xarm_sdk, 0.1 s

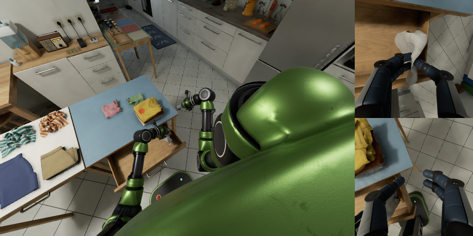R 476 -365 946, 43 -2 -90, -29 -95 -12, 38, tips 0 -28 145, 12 27 146, -12 27 146. L 415 -171 857, 13 -31 -94, -9 -95 30, 0, tips 0 8 142, 12 -9 145, -12 -9 145. Base. Camera 89 -41 1620, 43 -30 -85, -58 -82 0
right.set_servo_cartesian([475.7, -365.1, 945.9, -172.4, -24.7, -20.2])
right.set_gripper_position(255)
right.move_thumb(0.0, -28.0, 145.5)
right.move_index(11.5, 26.9, 146.2)
right.move_middle(-11.5, 27.0, 146.3)
left.set_servo_cartesian([415.0, -170.6, 857.1, 162.2, -8.7, -2.4])
left.set_gripper_position(0)
left.move_thumb(0.0, 7.9, 142.4)
left.move_index(11.5, -9.0, 144.6)
left.move_middle(-11.5, -9.4, 145.0)
base.move(0.0, 0.0, 0.0)

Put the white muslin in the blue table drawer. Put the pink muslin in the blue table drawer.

right.set_servo_cartesian([475.7, -365.0, 945.9, -172.4, -24.7, -20.2])
right.set_gripper_position(256)
right.move_thumb(0.0, -28.1, 145.4)
right.move_index(11.5, 26.2, 146.1)
right.move_middle(-11.5, 26.2, 146.2)
left.set_servo_cartesian([413.0, -193.1, 841.5, 159.6, -8.2, -2.5])
left.set_gripper_position(3)
left.move_thumb(0.0, 2.1, 139.9)
left.move_index(11.5, -4.8, 143.1)
left.move_middle(-11.5, -4.1, 142.6)
base.move(0.1, 0.0, 0.0)
